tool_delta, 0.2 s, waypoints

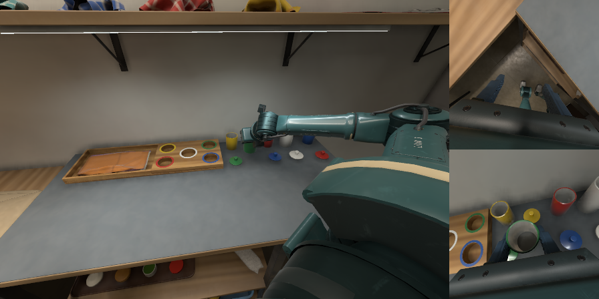R 105 389 599, -10 71 70, 99 -1 16, 53. L -437 345 41, -9 99 10, 74 0 67, 80. Base. Head -42 36. Camera 483, 0 59 81, 100 0 0

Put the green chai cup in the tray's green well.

R506469490503500497495 L500500500 B500500500
